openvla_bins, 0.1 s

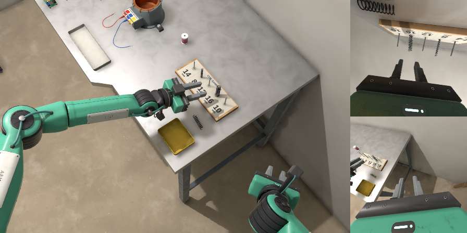R 270 153 901, 32 -29 90, 91 37 -20, 24. L 88 -94 1171, 90 -25 37, -39 -83 39, 32. Camera 1131, -2 -42 -91

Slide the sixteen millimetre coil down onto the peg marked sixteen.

128 128 128 128 128 128 56 123 127 123 128 128 128 73
